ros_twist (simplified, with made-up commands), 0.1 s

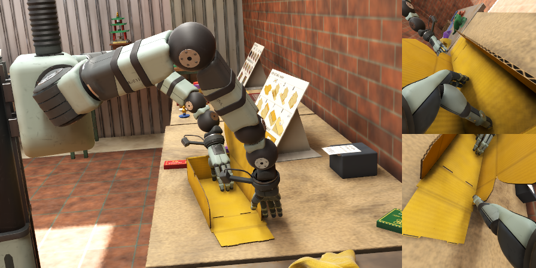R 479 -269 22, -14 -23 -96, 53 80 -27, 23, tips 46 87 62, 21 117 85, 3 129 86, -15 121 82. L 487 86 12, 3 -4 -100, 4 100 -4, 81, tips 13 13 102, 18 -89 104, 3 -92 105, -10 -90 102. Base. Camera 57 -1273 537, 26 93 -25, 95 -29 -7

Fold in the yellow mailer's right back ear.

right_twist: {linear: {x: -0.049, y: 0.036, z: -0.001}, angular: {x: 0.00, y: 0.02, z: 0.66}}
right_gripper: {position: 0.024}
right_thumb: {thumb_x: 0.000, thumb_y: 0.000, thumb_z: 0.000}
right_index: {index_x: 0.000, index_y: 0.000, index_z: 0.000}
right_middle: {middle_x: 0.000, middle_y: 0.000, middle_z: 0.000}
right_ring: {ring_x: 0.000, ring_y: 0.000, ring_z: 0.000}
left_twist: {linear: {x: 0.000, y: 0.000, z: 0.000}, angular: {x: 0.00, y: 0.00, z: 0.00}}
left_gripper: {position: 0.076}
left_thumb: {thumb_x: -0.001, thumb_y: -0.014, thumb_z: 0.005}
left_index: {index_x: 0.000, index_y: 0.000, index_z: 0.000}
left_middle: {middle_x: 0.009, middle_y: 0.013, middle_z: 0.000}
left_ring: {ring_x: 0.000, ring_y: 0.000, ring_z: 0.000}
cmd_vel: {linear: {x: 0.000, y: 0.000}, angular: {z: 0.00}}
